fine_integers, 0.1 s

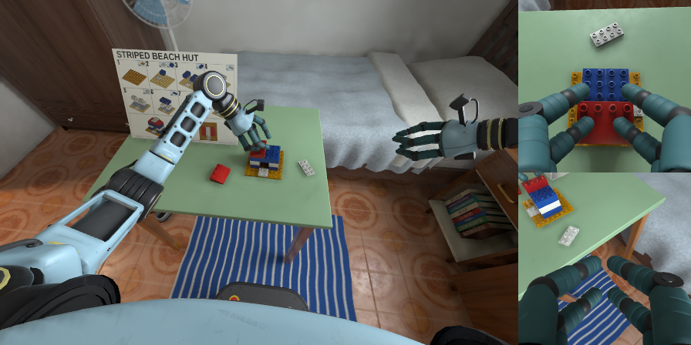R 513 -318 905, 45 59 -67, 79 -61 0, 4, tips 19 -10 131, 19 10 131, -19 11 131, -19 -11 131. L 550 50 823, 0 -60 -80, -100 2 -1, 29, tips 19 23 131, 19 -22 131, -19 -19 128, -19 17 128. Base. Camera 120 8 1262, 58 7 -81, 12 -99 0
51281,-31751,90507,-23179,-11435,-10321,436,1857,-1047,13111,1857,1009,13085,-1857,1057,13104,-1857,-1052,13132,54978,4971,82348,18256,-18766,6262,2876,1856,2326,13051,1857,-2170,13055,-1857,-1853,12825,-1857,1652,12774,0,0,0

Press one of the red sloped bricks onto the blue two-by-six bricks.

51449,-31699,90462,-23186,-11424,-10282,469,1857,-1051,13147,1857,1042,13097,-1857,1064,13099,-1857,-1118,13138,54926,4542,80946,18217,-18645,6140,3157,1856,2415,13059,1857,-2377,13090,-1857,-2952,13326,-1857,3053,13374,-10,1,2
